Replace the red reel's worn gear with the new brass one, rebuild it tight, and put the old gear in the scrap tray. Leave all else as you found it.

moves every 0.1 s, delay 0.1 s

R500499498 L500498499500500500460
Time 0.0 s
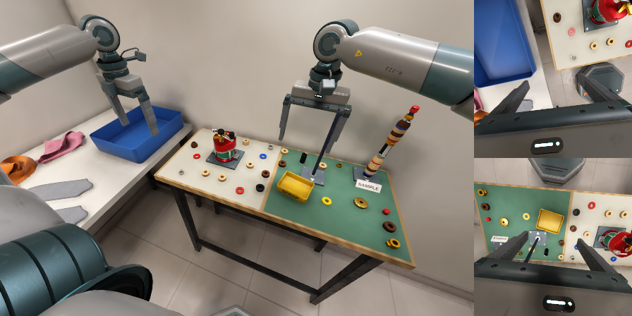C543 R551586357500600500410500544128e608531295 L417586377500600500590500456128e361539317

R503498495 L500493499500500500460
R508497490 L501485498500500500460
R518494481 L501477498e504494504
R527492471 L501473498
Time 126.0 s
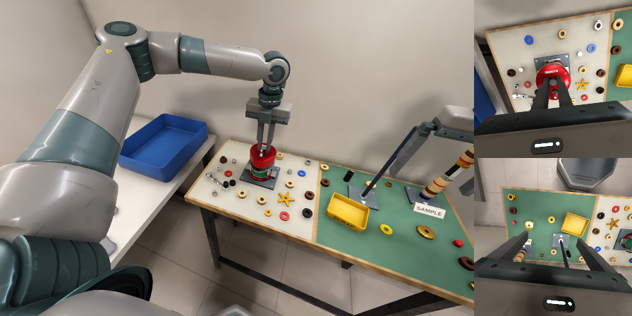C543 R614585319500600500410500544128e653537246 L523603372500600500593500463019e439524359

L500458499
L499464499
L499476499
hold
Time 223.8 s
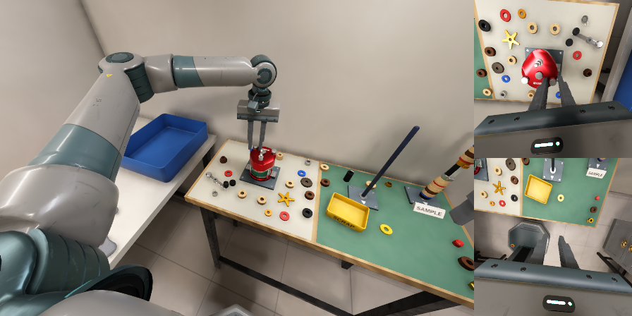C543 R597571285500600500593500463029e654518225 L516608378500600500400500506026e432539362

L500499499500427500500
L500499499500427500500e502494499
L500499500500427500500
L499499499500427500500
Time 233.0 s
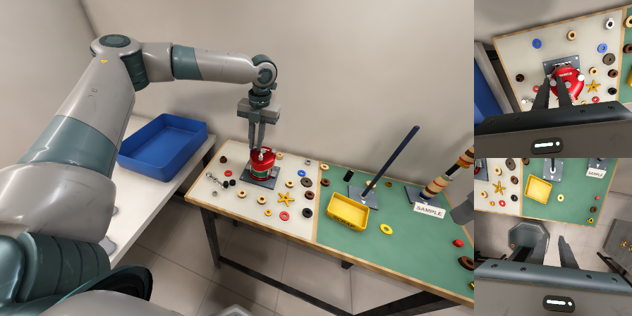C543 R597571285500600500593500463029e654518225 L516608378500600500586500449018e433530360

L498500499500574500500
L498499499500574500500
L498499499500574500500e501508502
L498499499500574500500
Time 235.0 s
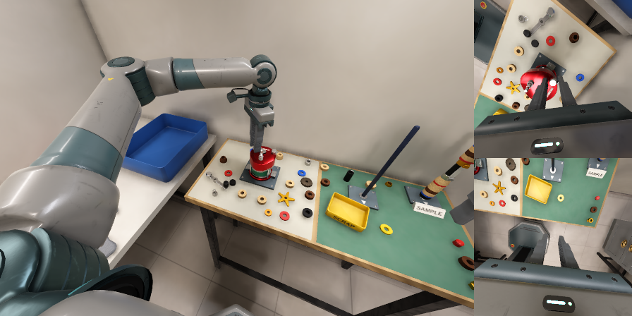C543 R597571285500600500593500463029e654518225 L516608378500600500464500593027e432542362

L500499499500431500500
L500500499500427500500e503497500
L499500499500426500500
L499499499500426500500e502493499
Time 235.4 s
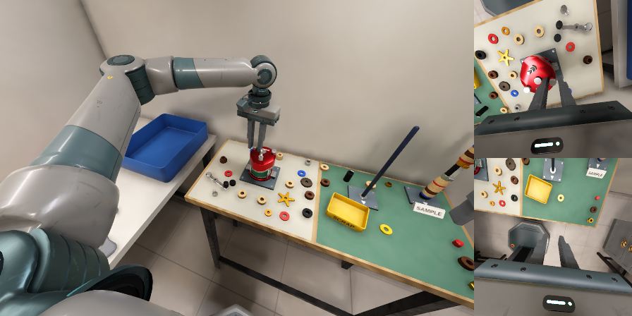C543 R597571285500600500593500463029e654518225 L516608378500600500409500541026e433540362

L499499499500426500500
L500498499501426500500
L500499499501426500500e502492499
L500499499500426500500
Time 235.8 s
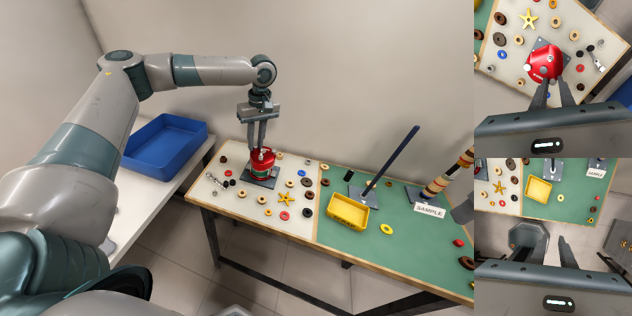C543 R597571285500600500593500463029e654518225 L516608378500600500409500458026e433538362

L499499499500426500500
L499499499500426500500e502493499
L499499499500427500500
L500499499500427500500
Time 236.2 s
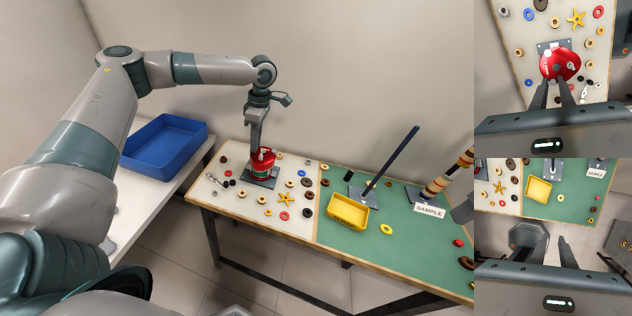C543 R597571285500600500593500463029e654518225 L516608378500600500472500404026e433536361

L499499499500426500500e502494499
L499499500500426500500
L499499500500426500500
L499499499500426499500e503492499
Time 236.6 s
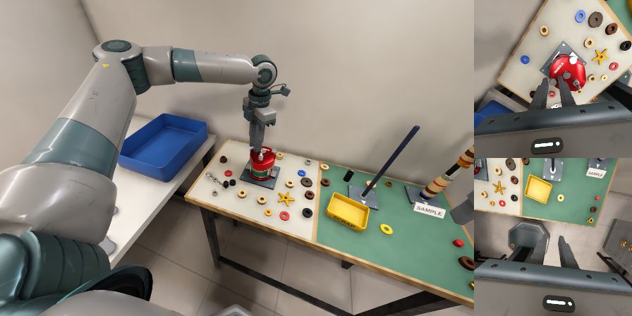C543 R597571285500600500593500463029e654518225 L516608378500600500554500416026e433533361

L500499499500426499500
L499499499500426500500
L499499499500439500500e504493499
L499499499500462500500
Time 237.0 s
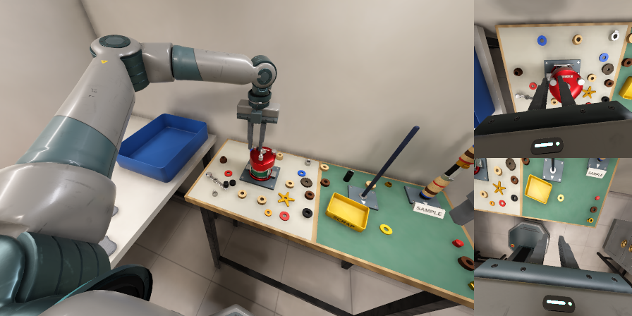C543 R597571285500600500593500463029e654518225 L516608378500600500599500485026e433531360

L499499499500496500474
L500499499500531500500
L499499499500556500500e501509502
L499499499500569500500
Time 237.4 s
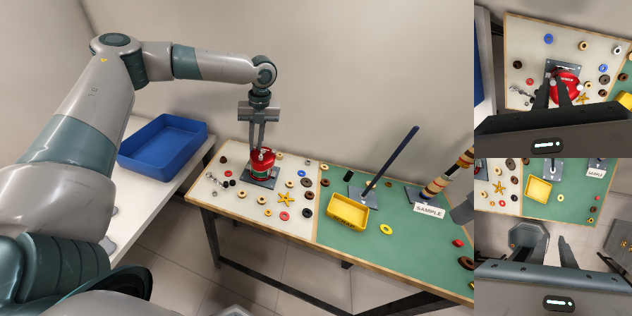C543 R597571285500600500593500463029e654518225 L516608378500600500599500487018e433530360

L499499499500573500500e501509502
L499499499500574500500
L499499499500574500500e501508502
L499499499500574500500
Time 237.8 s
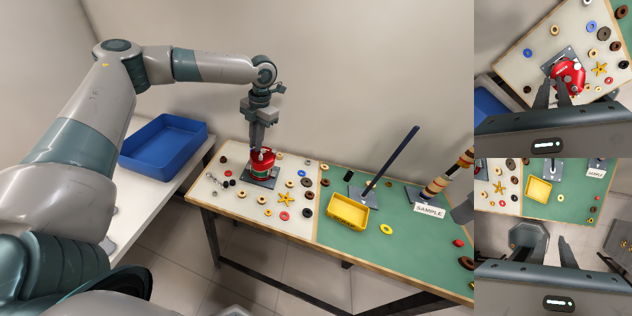C543 R597571285500600500593500463029e654518225 L516608378500600500557500418018e433533361

L499499499500574500500
L499499499500574500500e500507501
L498499499500574500500
L498499500500574500500
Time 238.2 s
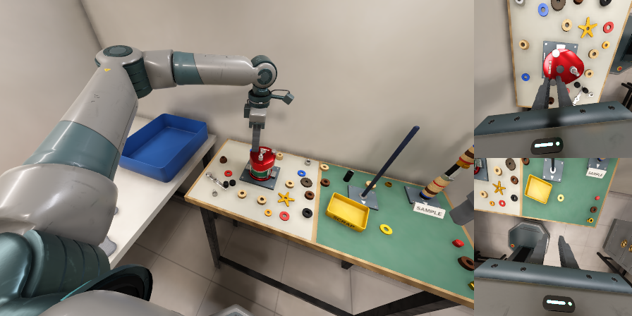C543 R597571285500600500593500463029e654518225 L516608378500600500475500403018e433536361

L499499500500574500500e500507501
L499499499500574500500
L500499499500575500500
L500499498500575500500e501506501
